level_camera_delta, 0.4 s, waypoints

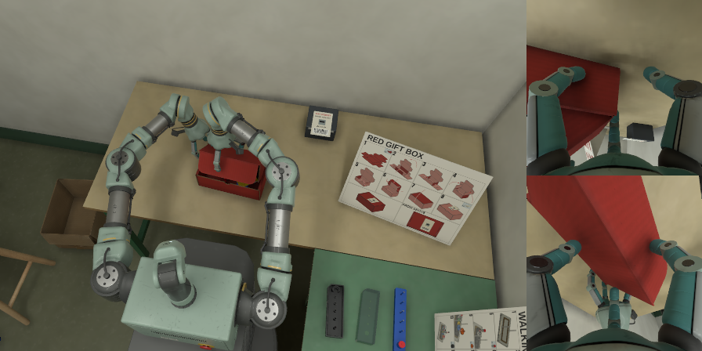R -132 1239 764, 0 100 0, -97 0 -25, 106, tips 0 -60 147, 54 32 147, -52 30 146. L -201 1351 865, 36 93 -10, -44 27 86, 93, tips 0 54 147, 47 -27 147, -47 -27 147. Base. Camera 2163, 0 88 48, 100 0 0

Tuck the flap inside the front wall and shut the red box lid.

R505518518501500500486t500499500i496498501m499500500 L500500500500500500501t500500500i501501500m500500500 B500500500
